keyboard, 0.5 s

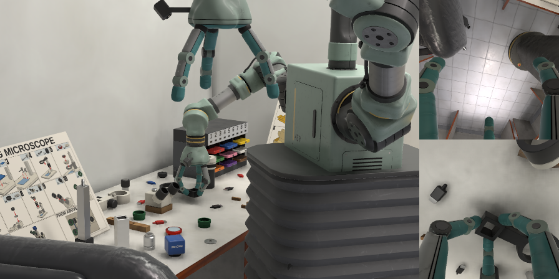R -38 603 2047, 0 100 0, -71 0 70, 33, tips 0 -22 145, 23 12 145, -23 11 145. L 16 132 997, 1 100 0, -25 0 97, 142, tips 0 82 147, 71 -41 147, -71 -41 147. Base. Camera 638, 0 21 98, 100 -2 0

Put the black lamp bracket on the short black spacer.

R> d2 r64 s37 e17 x15
